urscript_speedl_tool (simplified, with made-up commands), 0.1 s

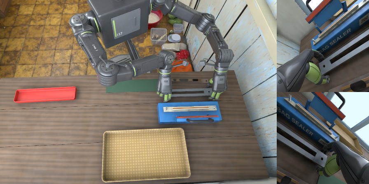R 163 847 365, 1 100 -1, 4 -1 -100, 55, tips 15 12 125, 23 82 126, 6 81 125, -10 40 66, -21 39 59. L 419 847 376, 0 100 -1, -5 1 100, 56, tips 14 -11 124, 24 -82 126, 6 -82 126, -10 -40 66, -21 -40 59. Base. Camera 869, 1 92 40, 100 -1 0

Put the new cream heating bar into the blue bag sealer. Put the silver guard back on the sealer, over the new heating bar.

right: speedl(in_tool([0.000, 0.000, 0.000, 0.00, 0.00, 0.00]), a=5)
right: rq_move(126)
right: set_thumb([0.004, 0.053, 0.004])
right: set_index([0.000, -0.042, 0.000])
right: set_middle([0.000, -0.051, 0.000])
right: set_ring([0.000, 0.000, 0.000])
right: set_little([0.000, 0.000, 0.000])
left: speedl(in_tool([0.000, 0.000, 0.000, 0.00, 0.00, 0.00]), a=5)
left: rq_move(126)
left: set_thumb([0.009, -0.049, 0.000])
left: set_index([0.000, 0.048, 0.000])
left: set_middle([0.000, 0.061, 0.000])
left: set_ring([0.000, 0.000, 0.000])
left: set_little([0.000, 0.000, 0.000])
set_base([0.000, 0.000, 0.00])
